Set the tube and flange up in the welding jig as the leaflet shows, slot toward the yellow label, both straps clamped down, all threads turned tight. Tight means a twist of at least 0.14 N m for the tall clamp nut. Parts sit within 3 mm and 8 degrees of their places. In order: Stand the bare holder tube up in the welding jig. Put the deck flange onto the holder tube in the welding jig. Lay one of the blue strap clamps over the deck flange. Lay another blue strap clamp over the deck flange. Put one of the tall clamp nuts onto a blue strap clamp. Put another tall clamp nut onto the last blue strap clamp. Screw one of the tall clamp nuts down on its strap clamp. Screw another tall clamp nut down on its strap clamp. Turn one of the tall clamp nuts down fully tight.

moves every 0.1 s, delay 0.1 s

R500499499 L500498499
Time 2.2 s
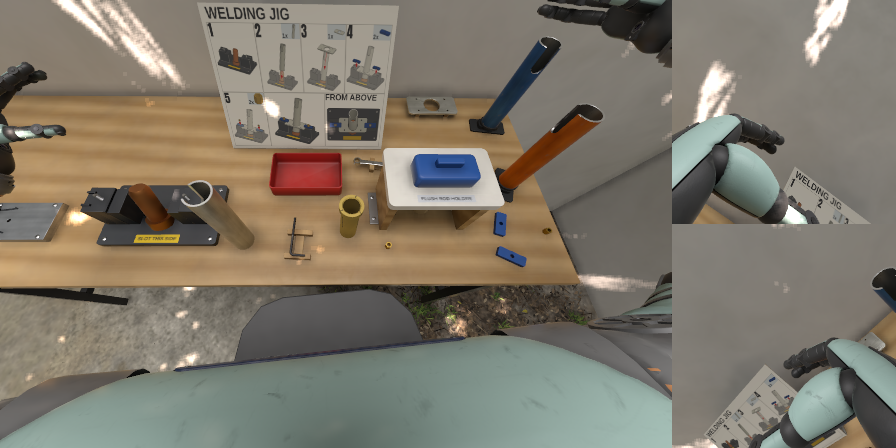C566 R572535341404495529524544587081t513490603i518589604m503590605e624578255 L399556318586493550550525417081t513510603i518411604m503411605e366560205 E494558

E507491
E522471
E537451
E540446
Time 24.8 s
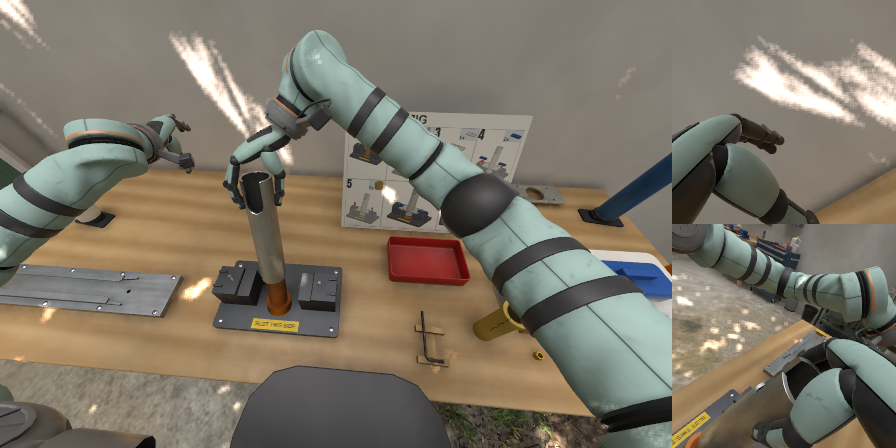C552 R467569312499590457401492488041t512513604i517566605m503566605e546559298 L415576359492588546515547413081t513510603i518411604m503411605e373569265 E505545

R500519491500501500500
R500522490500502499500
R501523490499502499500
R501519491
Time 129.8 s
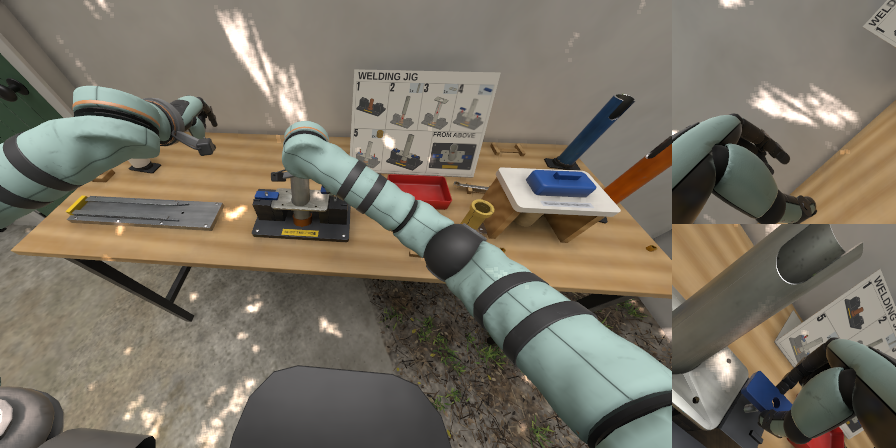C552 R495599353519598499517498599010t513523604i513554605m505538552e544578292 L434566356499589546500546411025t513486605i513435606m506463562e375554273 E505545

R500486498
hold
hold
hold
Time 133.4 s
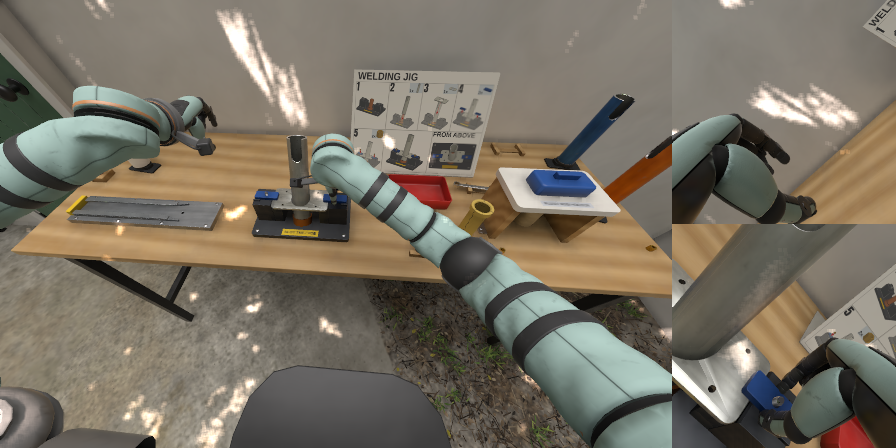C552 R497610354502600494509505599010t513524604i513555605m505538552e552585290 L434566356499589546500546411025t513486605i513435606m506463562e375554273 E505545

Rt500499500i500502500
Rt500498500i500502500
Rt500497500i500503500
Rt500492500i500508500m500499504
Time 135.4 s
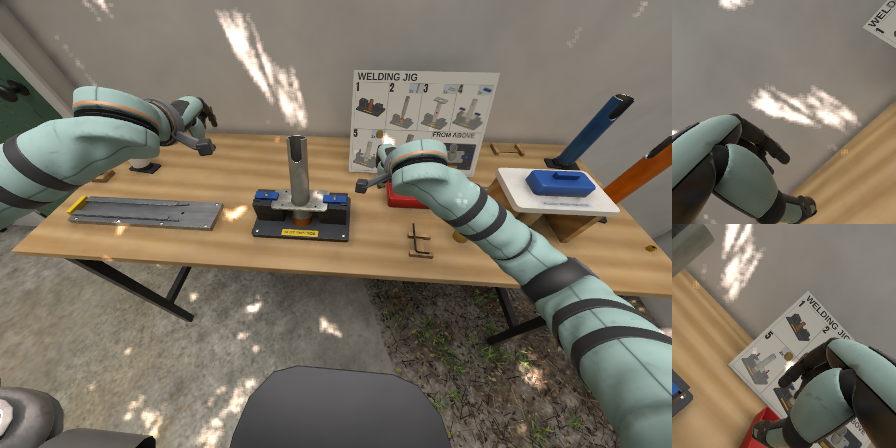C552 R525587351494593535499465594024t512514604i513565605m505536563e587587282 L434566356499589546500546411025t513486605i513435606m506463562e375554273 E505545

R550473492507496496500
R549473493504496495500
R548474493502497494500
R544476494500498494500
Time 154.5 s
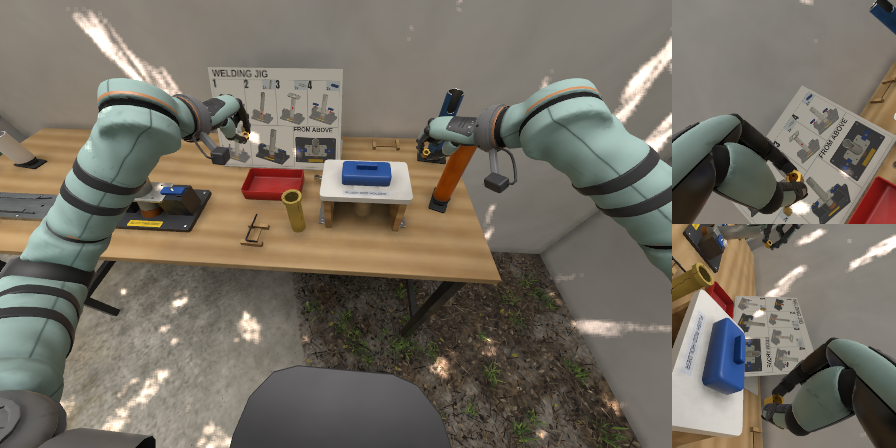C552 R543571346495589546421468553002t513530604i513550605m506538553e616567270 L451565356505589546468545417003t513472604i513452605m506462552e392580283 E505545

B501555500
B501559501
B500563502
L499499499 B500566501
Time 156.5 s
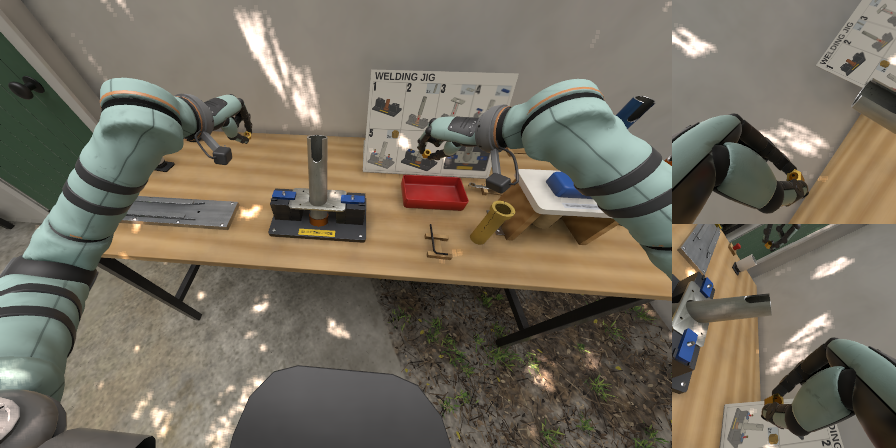C552 R544571346495589546421468553002t513530604i513550605m506538553e616567269 L452566356506589546468545417003t514472604i513452606m506462552e392580284 E505545

hold
hold
hold
hold
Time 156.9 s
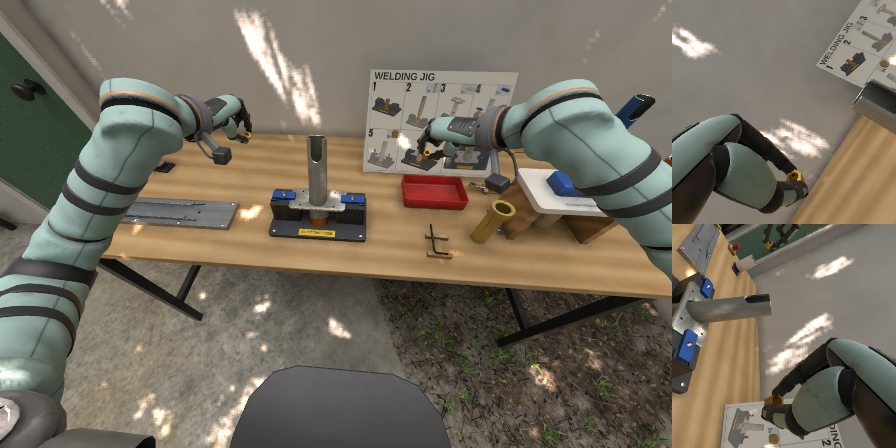C552 R543571346495589546421468553002t513530604i513550605m506538553e614567270 L452565356505589546468545417003t514472604i513452606m506462552e390580284 E505545

R489505501497500500500 L499508500495501497500
R481514504493500499500 L502518501490502494500
R472522507490500499500 L504527503485502491500
R465528509487500499500 L504535504481503489500
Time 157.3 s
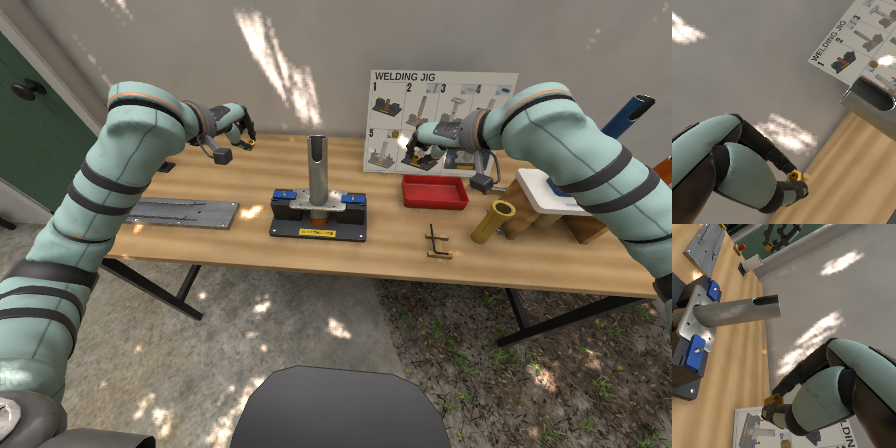C552 R536577348496593537421474556002t513530604i513550605m506538553e609568276 L453573356514593533470535412003t514472604i513452606m506462552e391582283 E505545

R459531510484500498500 L504541504478504488500
R457532510482500498500 L504543504477504487500
R461530509483500498500 L504538503480503488500e512513501
R467525507486500498500 L504531502483502490500e512512502
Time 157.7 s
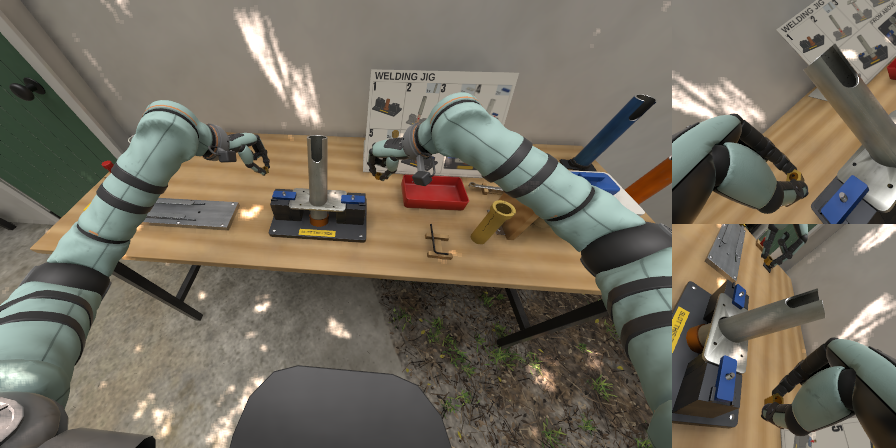C552 R518592352499599512420492560002t513530604i513550605m506538553e592569288 L456592357532595500469510406003t513472604i513452606m506462552e395586282 E505545

R477517505490500498500 L504522501488502492500
R486510503493500499500 L503514500492501495500
R493504500 L502506499
hold
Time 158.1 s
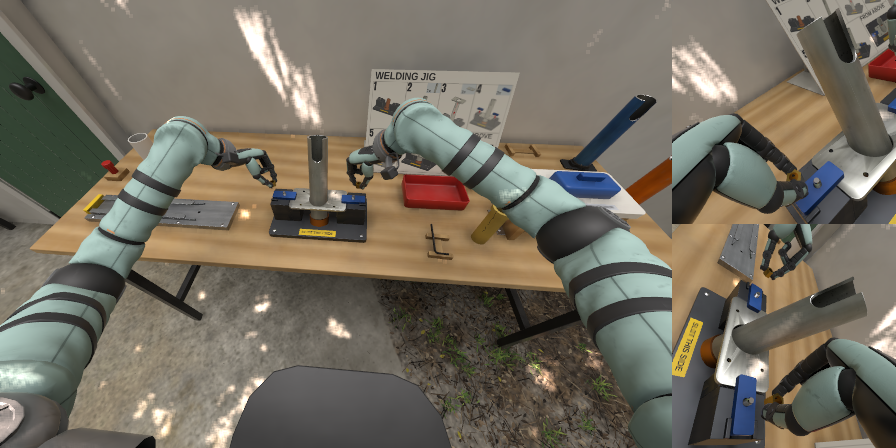C552 R511598353501600500420501560002t513530604i513550605m506538553e584569292 L457600357540591486467500405003t514472604i513452606m506462552e397589282 E505545

L501498499500500500500
hold
Ri502487495
hold
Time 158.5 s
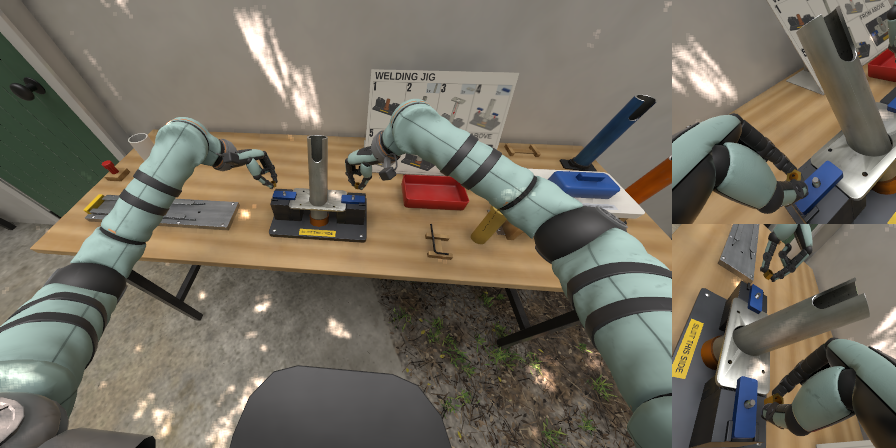C552 R511598353501600500420500560002t513530604i513550605m506538553e583569292 L457600358540590486467500405003t514472604i513452606m506462552e397589283 E505545

L502499499
L504501499
L505502499
L505502499
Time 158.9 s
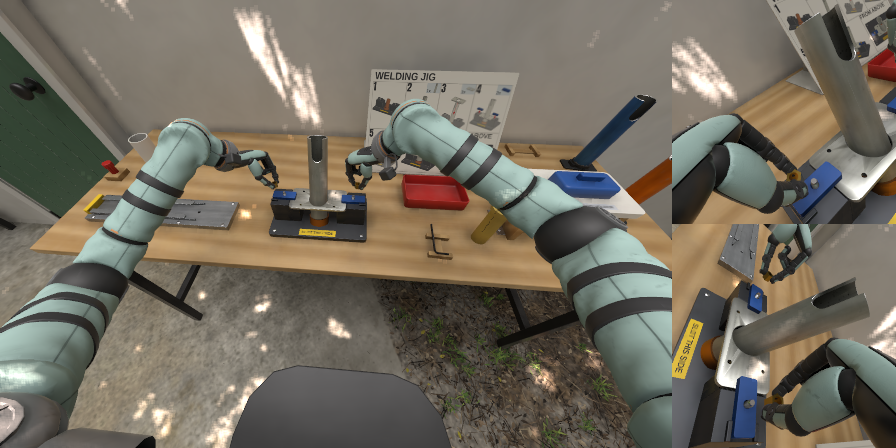C552 R511598353501600500420500560002t513529604i513550605m506538553e583569292 L458601358540590486467500405003t514472604i513452606m506462552e398589283 E505545

L505502499
L505501499
L505501499
L505502499
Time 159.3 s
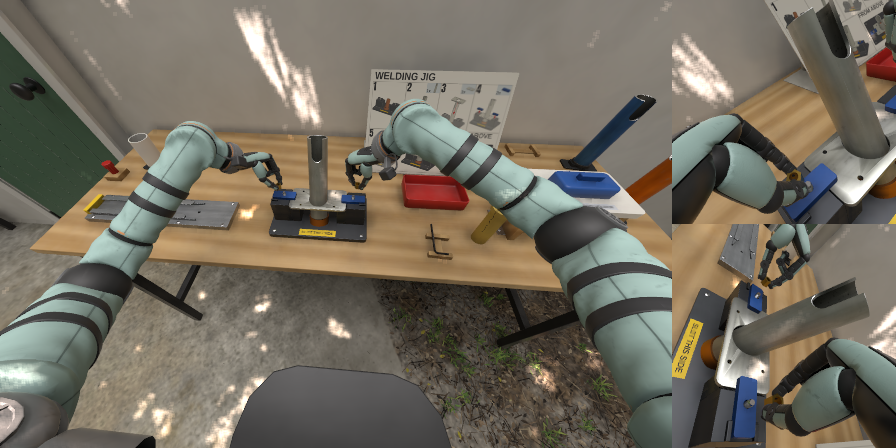C552 R511598353501600500420500560002t513529604i513550605m506538553e583569292 L460602358540591486467500405003t514472604i513452606m506462552e399590283 E505545

L505502499
L504502499
L504502499
L503503499
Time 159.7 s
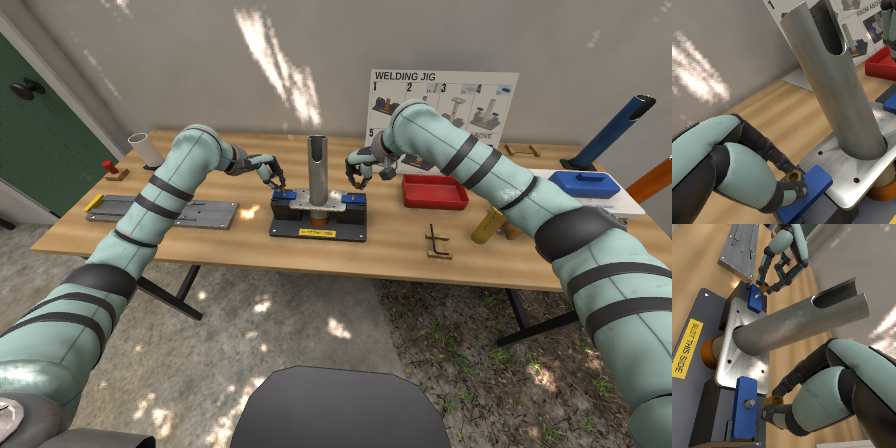C552 R511598353501600500420500560002t513529604i513550605m506538553e583569292 L462604358540590486467500405003t513472604i513452606m506462552e400591283 E505545

L501504499
L500504499
L500503498
L501502498
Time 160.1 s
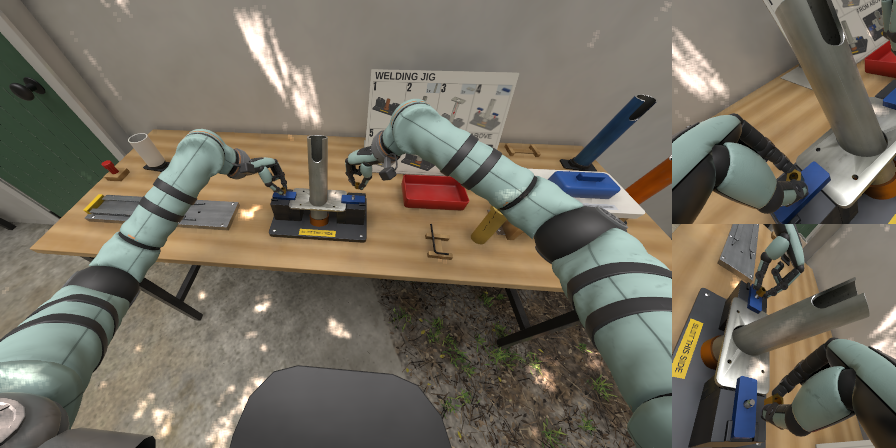C552 R511598353501600500420500560002t513529604i513550605m506538553e583569292 L462606358540591486468500405003t514472604i513452606m506462552e401592283 E505545

L501501499
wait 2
Lt500494498i501506498
Lt500501500i500501500
Li500499500
Lt500501500i500498500
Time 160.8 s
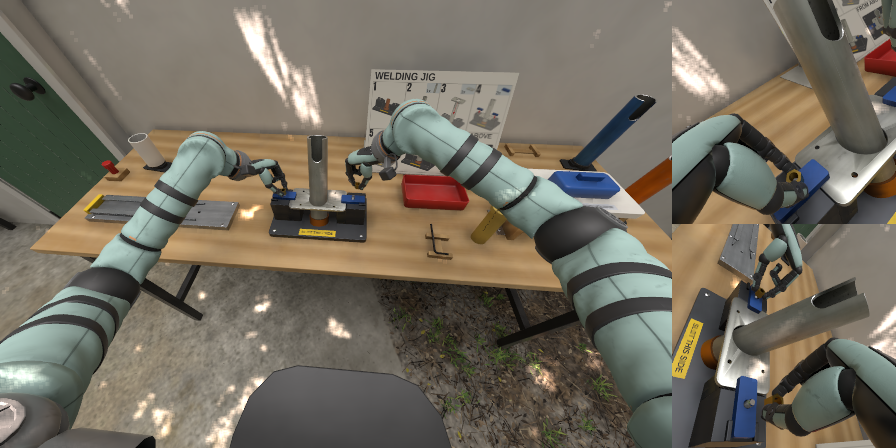C552 R511598353500600500420500560002t513529604i513550605m506538553e583569292 L462607358540591486467500405005t513474605i513451606m506462552e401592283 E505545

Lt500502500i500498500
Lt500503500i500497500
Lt500508500i499491500m500501504
Lt500506500m500501503
Lt500503500m500501506
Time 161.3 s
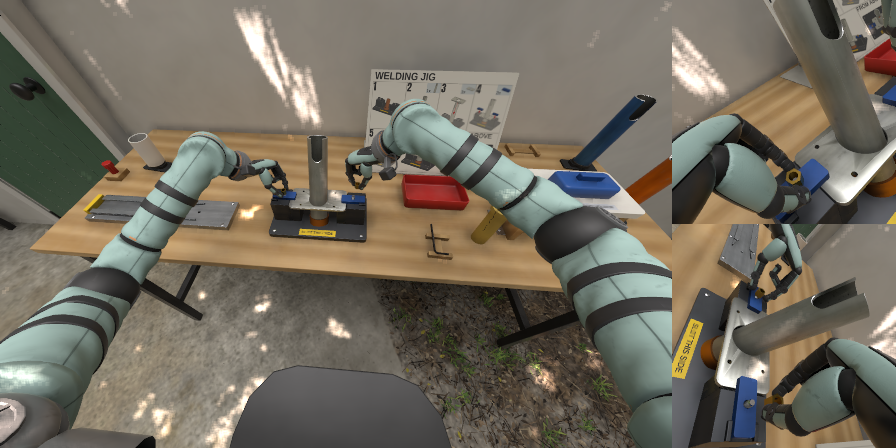C552 R511598353501600500420500560002t513529604i513550605m506538553e583569292 L462607358540591486467500405014t513480605i513443606m506463555e401593282 E505545

Li500498500m500500503
Lm499500505
Lm499500502
L501498499501500503500m500500502
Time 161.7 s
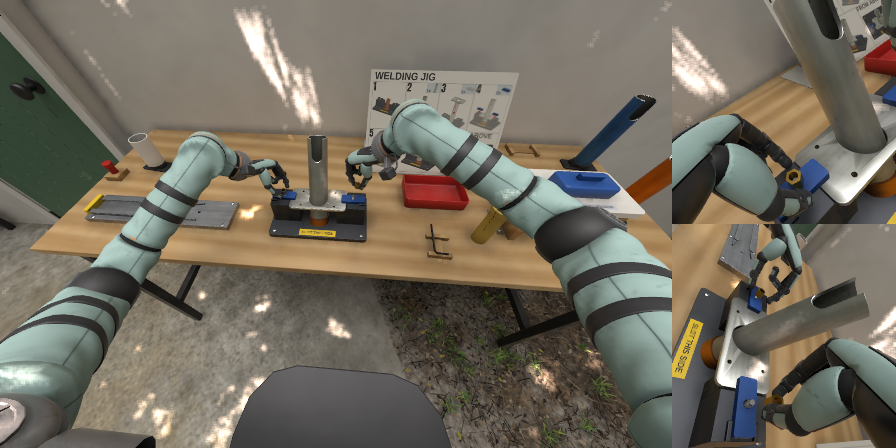C552 R511598353501600500420500560002t513529604i513550605m506538553e583569292 L462607358540591486467500405016t513480605i513441606m505463560e401593282 E505545

L501498498503500507500m500500502
L502497498505499512500
L503496498506499517500m500500502
L504497497506500519500
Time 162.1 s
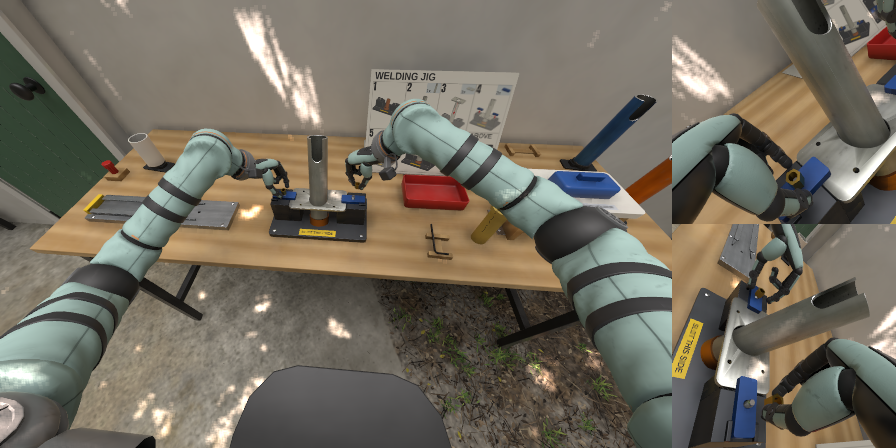C552 R511598353501600500420500560002t513529604i513550605m506538553e583569292 L462607358524597493468500405016t513480605i513441606m505464561e401590285 E505545

L504497497506500518500m500500501
L503496498505500514500
L502497498503500510500
L501497499502500506500
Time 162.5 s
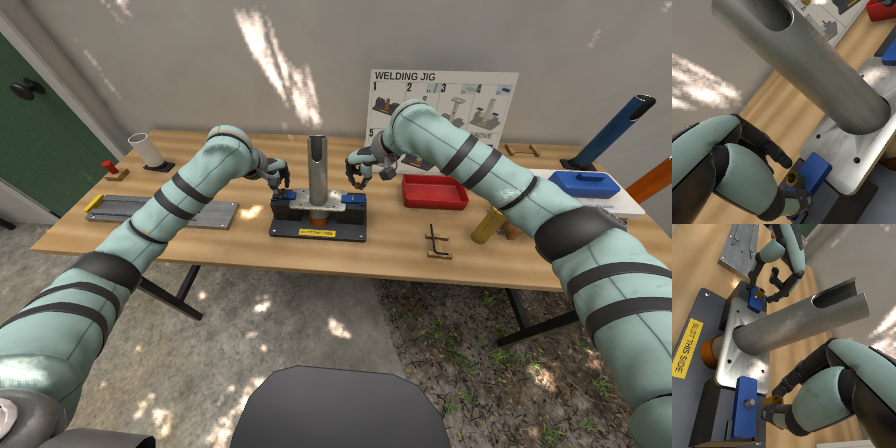C552 R511598353500600500420500560002t513529604i513550605m506538553e583569292 L463606358504600499468501405016t513480605i513441606m505464562e402588287 E505545

L500498499
hold
hold
R500500499
R499502499
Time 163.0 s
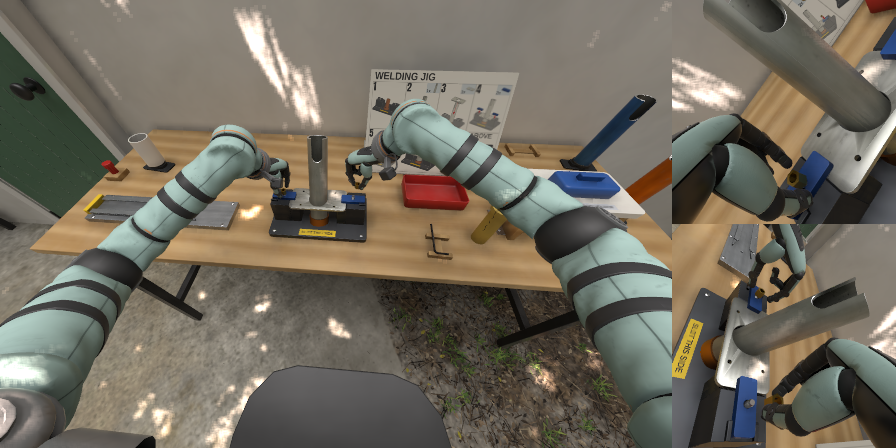C552 R511599353501600500420500560002t513529604i513550605m506538553e583569292 L463606358500600500468500405016t513480605i513441606m505464562e403587288 E505545

R499503499
R498503498
R498504498
R498504498
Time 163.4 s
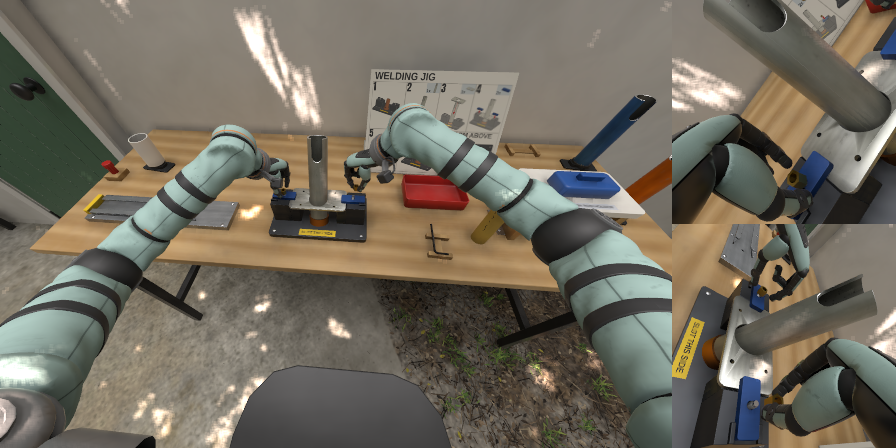C552 R510601353500600500420500560002t513529604i513550605m506538553e582570292 L463606358500600500468500405016t513480605i513441606m505464562e403587288 E505545

R498503499
R499503499500499501500
R499504498
R499504498
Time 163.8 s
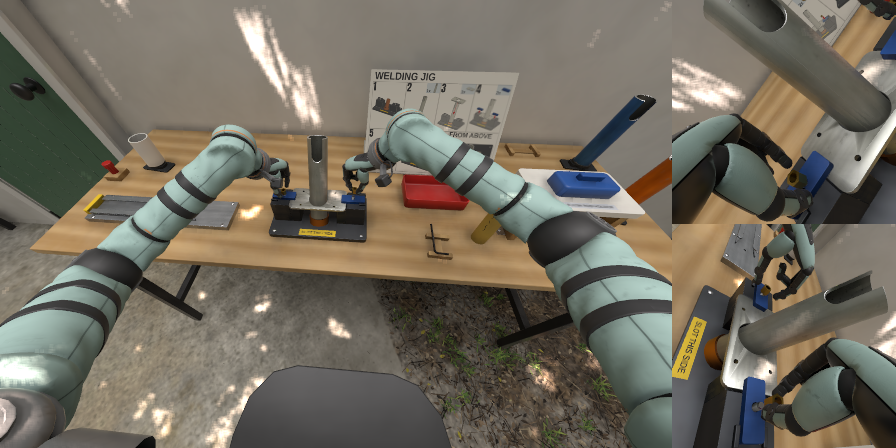C552 R509603353500600500420500560002t513529604i513550605m506538553e582572292 L463606358500600500468500405016t513480605i513441606m505464562e403587288 E505545

R499504499
R500503499
R501503498
R501503498
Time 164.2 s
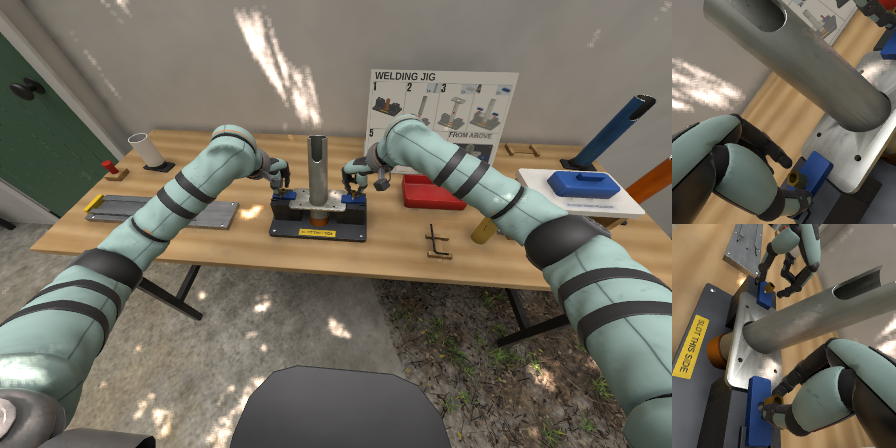C552 R509605353500600500420500560002t513529604i513550605m506538553e581573291 L463606358500600500468500405016t513480605i513441606m505464562e403587288 E505545

R500503499
R500503499
hold
hold
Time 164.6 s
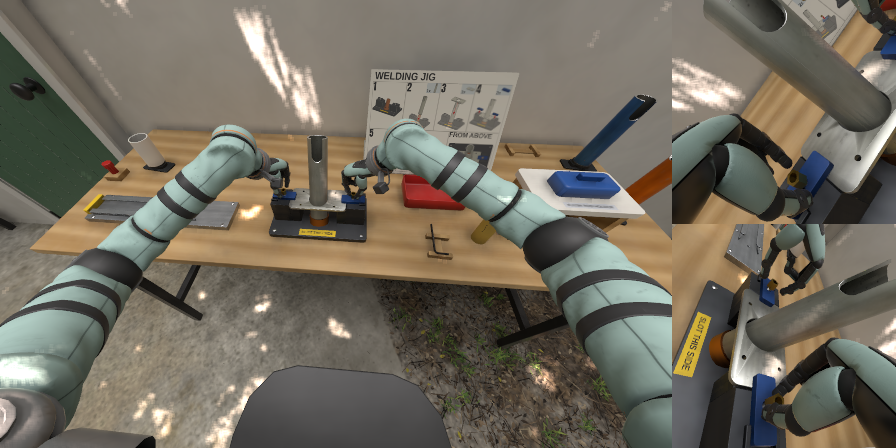C552 R508607353500600500420500560002t512529604i513550605m506538553e581574291 L463606358500600500468500405016t513480605i513441606m505464562e403587288 E505545

R501500499
Rt501513496i502486495 L501498498t500497500i500505500
Rt501514495 Lt499495500i500508500
Lt499495500
Lt500495500i501506499
Lt500495500
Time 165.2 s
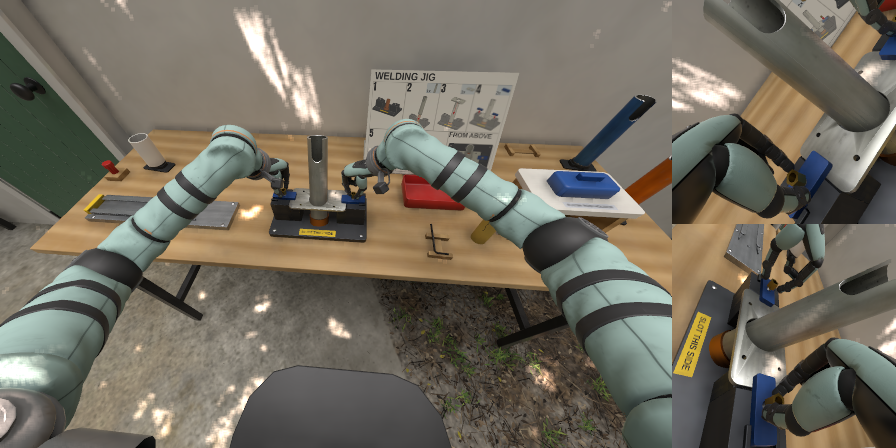C552 R509607353500600500420500560002t512530604i513550605m506538553e581574291 L463606358500600500468500405009t513476605i513447606m505464562e403587288 E505545

Lt501497499i501506498
R501499499500503500500t501510497i502489496 L501499499500503500500t501493498i502511497m500500498
R501500498500520500500t500504499i500496499 L501499499500520500500t501490496i502514495m500500497e499501499
R501500498499537500500t500501500i500499500e498501500 L500498498500538501500t501488496i502515495
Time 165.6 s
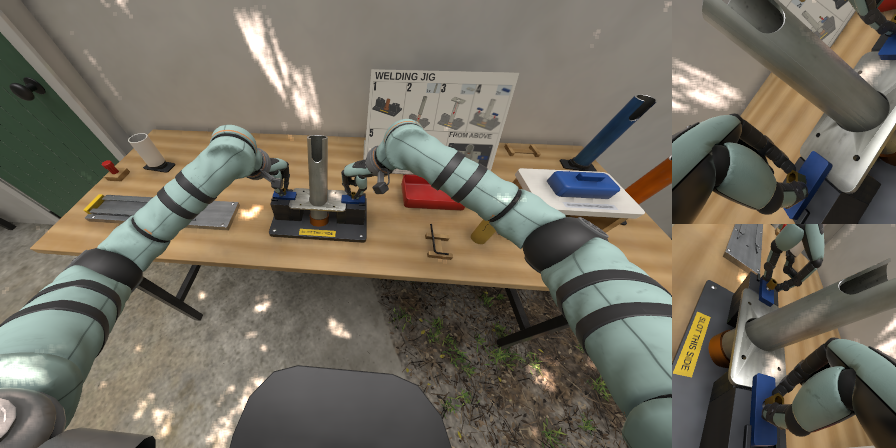C552 R509607353500600500421500561002t512530604i513550605m506538553e581574291 L463606358500600500466500406003t513472604i514450605m505463562e403587288 E505545

R500500498500544499500t501500500i500499500 L500498498500546501500m500500497
R500499499500546499500 L500498499500548500500e508494509
R500498499501546500500t500501500 L500498499500548499500t500491497i502513495m500500497
R500498499501546500500 L500498499500548500500t500493497i502511496
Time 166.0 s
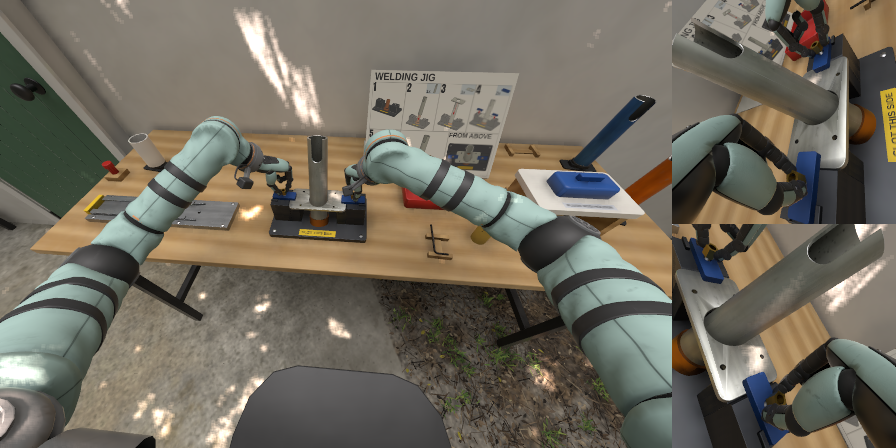C552 R508607353500600499471501596004t512529605i513552606m506538553e578574292 L463607358499600501416500445002t513472604i513451605m505463558e403585290 E505545

R500498499501546499500 L500498499500547501500t500494498i502509497m500500497
R500498499501543499500t501499499i500499499 L500498498500544501500t500496499i501506498
R500498498501527499500t501493499i500506499m500500502 L500498499500528500500t500498500i500502500m500500501
R500497498t501490499i500508499m500498503 L500498499t499500500i499500500
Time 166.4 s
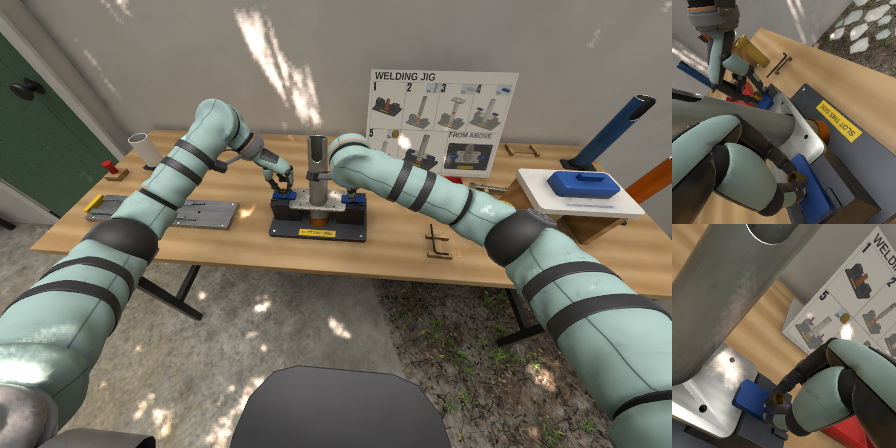C552 R508607353499600499538501593004t512528605i513552606m506538553e565574295 L463606357500600501401500513003t513472604i514451605m505463555e412578298 E505545

Ri500509499m500498505 Lt500501500i500499500
Rt500496500i500504500m500499506 L500498498500500501500t500502500i500499499
Rt500500501i500500501m500500505 Lt500503500i500498499
Rm500501504 L501498499t500506500i500493499m500500501
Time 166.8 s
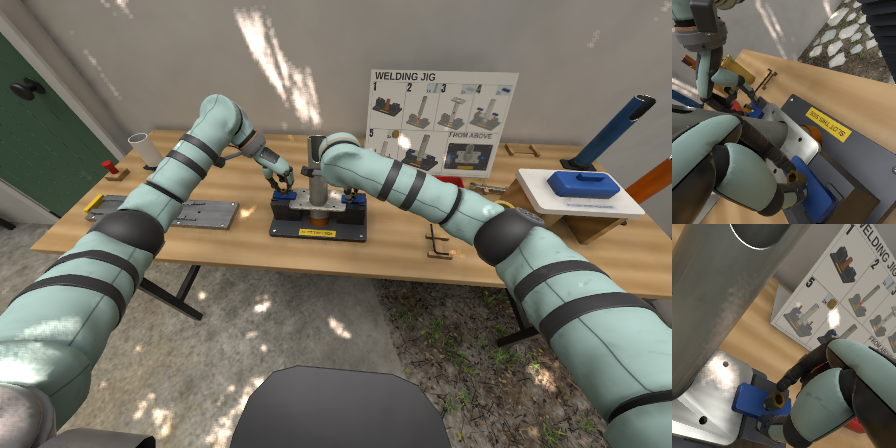C552 R508607353500600500545500589017t513519604i513560605m506536558e563574295 L463606357500600501402500521005t513474604i513449606m505463557e414577299 E505545

L501498499i500491500m500500502
Li500493500
Li500498500m500500502
R501499499500497500500 L501498499500496500500m500500503
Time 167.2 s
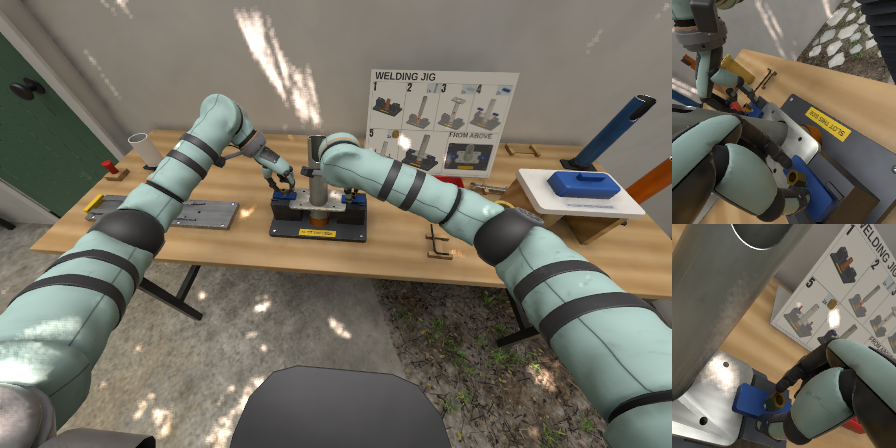C552 R508607353500600500545500589015t513520605i513559606m506537562e563574295 L463606357500600501402500521014t513479604i513441605m505463559e414577299 E505545

R501499499500478500500 L501499499500477500500m500500503e489513490
R501498498499456500500 L500499498500456500500
R501497498500447501500 L500498498500447500500
R502497498500445501500 L501497498501446500500e480513480
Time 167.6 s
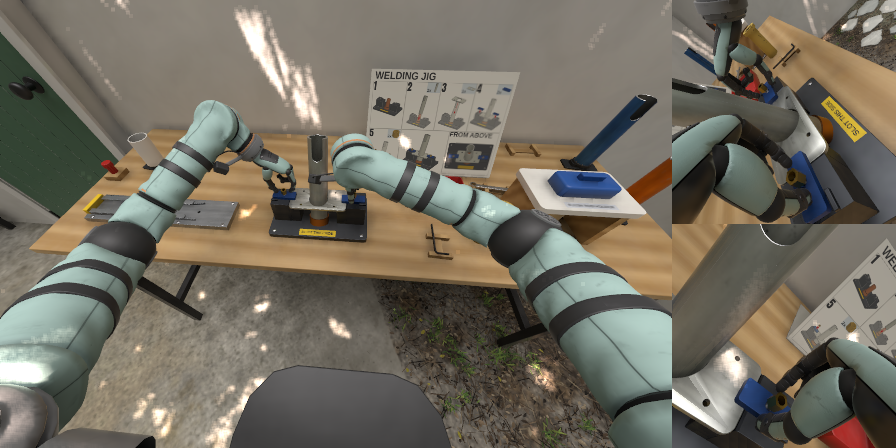C553 R508607353501600499513501599015t513520605i513559606m506537562e571574294 L463606357499600500401499486015t513479604i513441605m505463562e408581294 E505545

R502497499500445501500 L501498498501446499500
R502498500500445501500t500504500i500496500 L501499499501445499500t500499500i500501500
R502498501500445501500t500504499i500496499 L501500499500445499500t500496500i500503500e506506500
R502497501499445502500t501509498i501491498m500500499 L501499499500446499500
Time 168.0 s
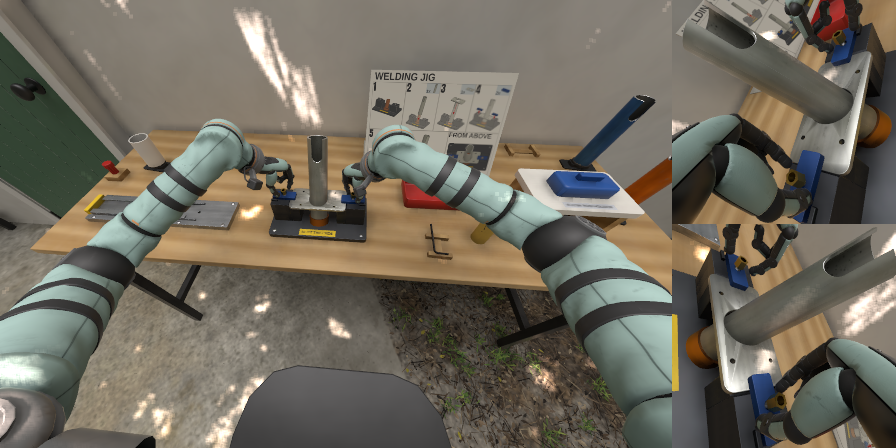C552 R509607353502600500428502569013t513521605i513557606m506537562e581573292 L463607358499600500453500412014t513479604i513442605m505463562e402586289 E505545

R501497500499445502500t500502499i500498499m500500501 L500498499501446500500i499503500
R500497499500449502500t500505499i500494499m500500499 L500498499501449501500t500498500i500503500
R500497498501468501500t500509497i501490497m500500497 L501498499501468501500t499500500i500501500
Rt501512497i502487496m500500497 Lt500498500i501503500
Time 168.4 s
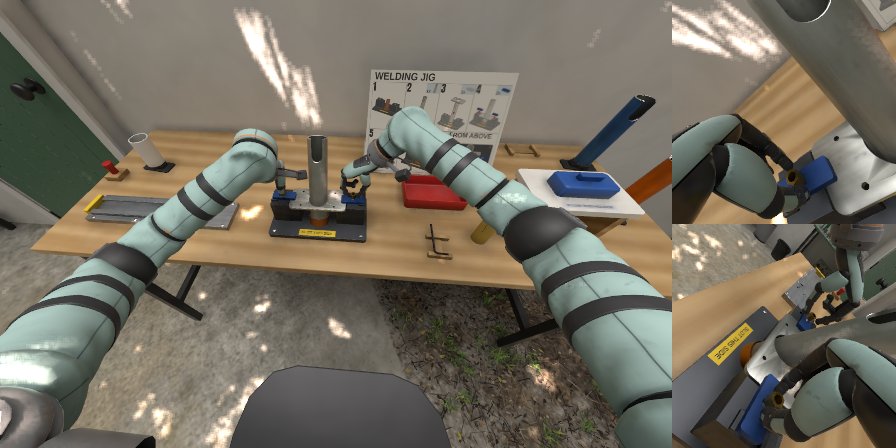C552 R509607353499600500400499499005t513527603i513552604m506537561e570570295 L463607357501600501526500404009t513476604i513445605m505463562e412588292 E505545

Rt501509497i502490497m500500497 Lt500492498i501508498m500500498
R500497498500500500500t502509497i502490497m500500497 Lt500499500i500501500m500500501
Rt502510497 Lt500496499i500504499m500500499
Rt502509497i501491497m500500497 Lt501492498i501508498m500500498
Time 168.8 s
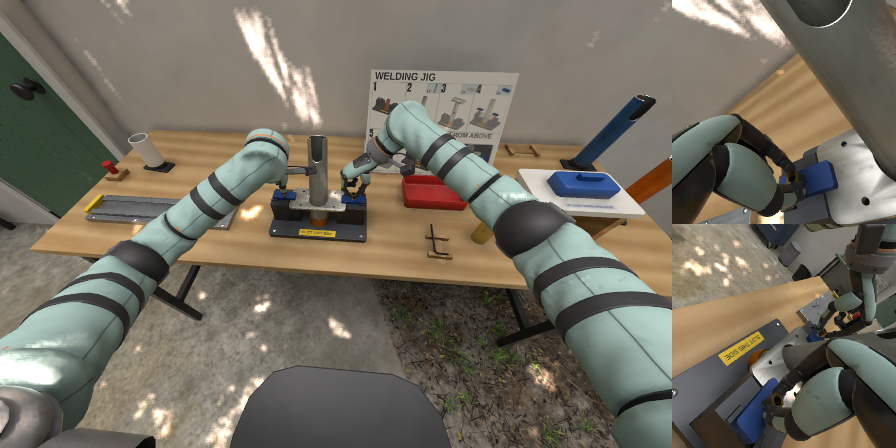C552 R508607353499600500400499495003t513528603i514550604m506537557e569570295 L463607357500600501530501405004t513473604i513448605m506463562e412588293 E505545

Rt501505499i500496499 Lt501488496i502512496
R501498498500504500500t501503499i499497499m500500498 L500498499500503500500m500500497
R501498499500524499500i500497499m500501498 L500498499499523500500t501488496i502511496m500500497
R501499499500544499500 L500498498499544501500i501511496
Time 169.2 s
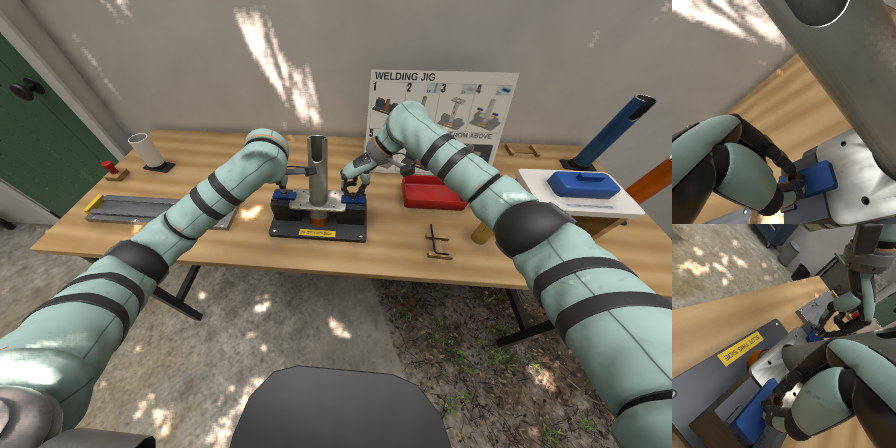C552 R508607353499600500400499497003t513528603i513550605m506537555e570570295 L463607357500600501528501404002t513471603i514450604m506463559e412588293 E505545

R501498498500552500500t501505499i501495499e528506490 L500498498500553500500m500500497
R501498498501554501500t501506499i501493498 L500498499500555500500e482497491
R500499499501555501500t501507498i501491497 L500498499500554500500
R500498499500555500500t502509498i502490497m500500499 L500498499500554499500m500500498
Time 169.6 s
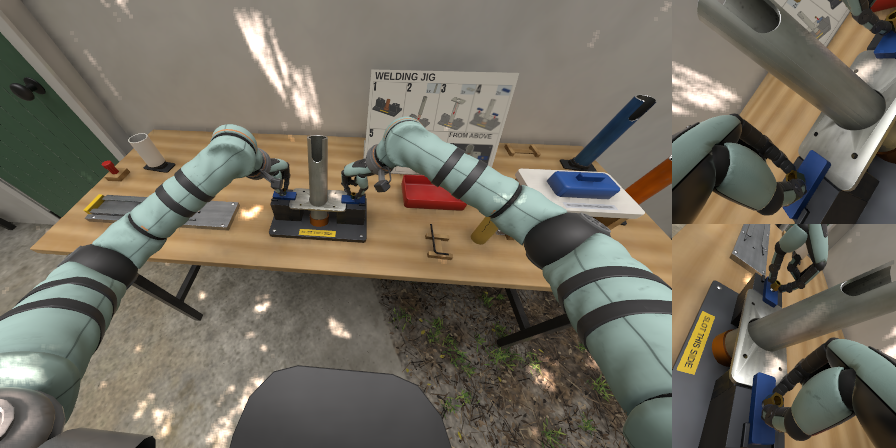C552 R509607353501600499424501565003t513528603i513551605m506538554e582572292 L463607357499600500456499410002t513471603i513450604m506463556e401585289 E505545

R501498499500554500500t502510497i502489496 L500498499500555499500
R501498499501554500500t502511496i502487495 L500498499500555499500
R500498499501555499500 L501498499500554500500m500499499
R500497499501551499500t501509497i501490497 L501498499500551500500t500492497i501509497
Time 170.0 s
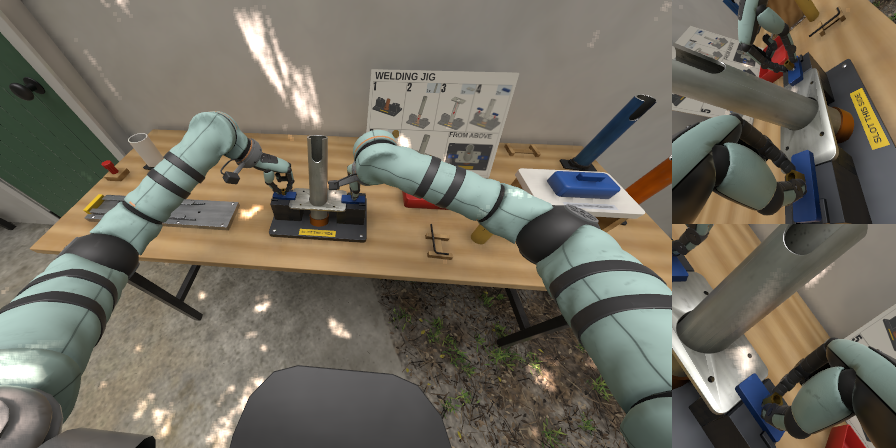C552 R509607353499600499497501600002t514529604i513550605m506538553e576570294 L463607357499600500404499472002t514471603i513450604m506463554e404581293 E505545

R500497499501532499500t500503499i501497499 L501497499500532499500t500497499i501503499m499500500
Rt500499500i500501500 L501497499500511500500t500501500i500499500m500501501
R501497498501502499500i500502500 Li500498500
Rt501499500i500502500 Lt500502500i500498500
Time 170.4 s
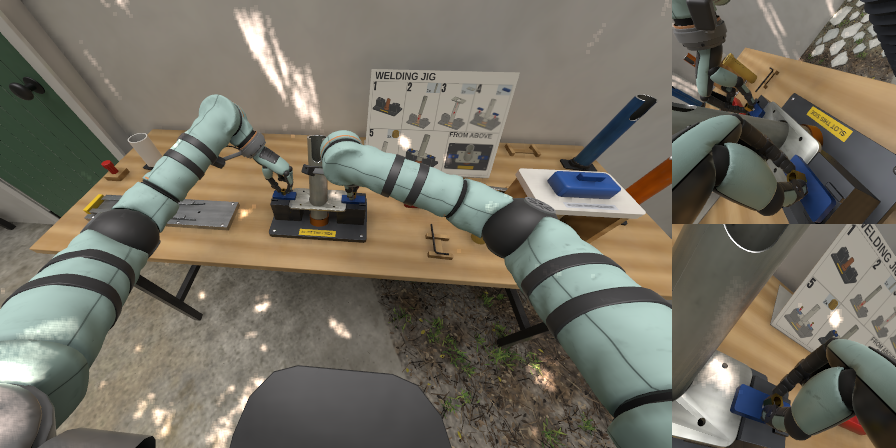C552 R509607353499600500545501589005t513527604i513551605m506538553e564569296 L463606357500600501402500520004t514472604i513449605m505463554e413576299 E505545

Rt500498500i500503500 Li500498500
Rt500495500i500505500m500500502 Lt500504500i500496500
Rt500494500m500499505 Li500497500
Rt500495501i500504501m500498506 Lt499505500i499497500m500500504
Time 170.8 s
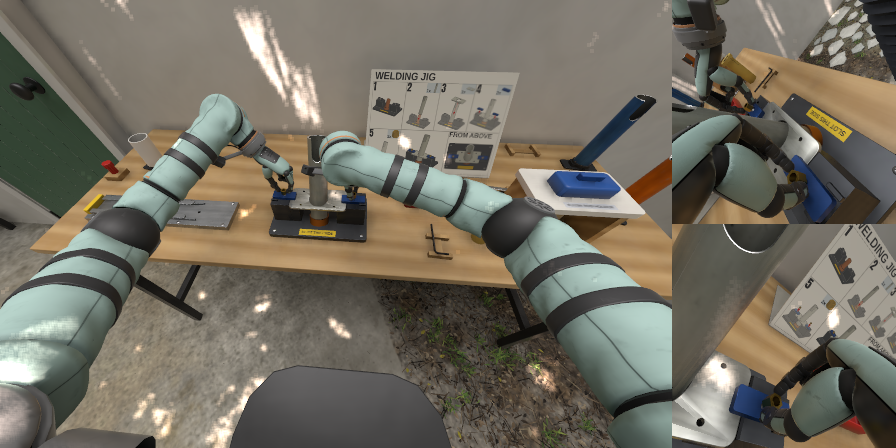C552 R509606353500600500545500589010t513524604i513555605m506538554e564569296 L463606357500600501402500520008t514475604i513445605m506463554e413576299 E505545

Rm499499506 Lt499504501i500497501m500500505
R501499499500496500500m499500505 L501499498500496500500m500500505
R501499499499477500500t500499500 L501499499500477500500m500500502e489513490
R501499498499457500500 L500498499500456500500i500499500m499500503
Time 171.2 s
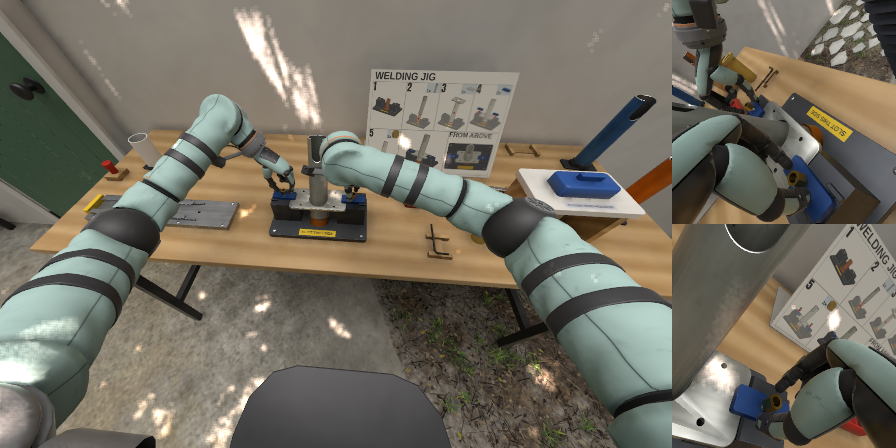C552 R509607353500600500543500590014t513520605i513559606m505536560e565569296 L463607357500600501402500518014t513479604i513442605m506464559e412576299 E505545

R501498497500447500500m500500501 L500498498500447500500t500501500
R501498498500445501500i499500500 L501498498501446499500m500500502e480511481
R502498499500445501500 L501498498501446499500m500500502
R502499500500445501500t500503500i500496500 L501498499501446499500t500497500i500503500
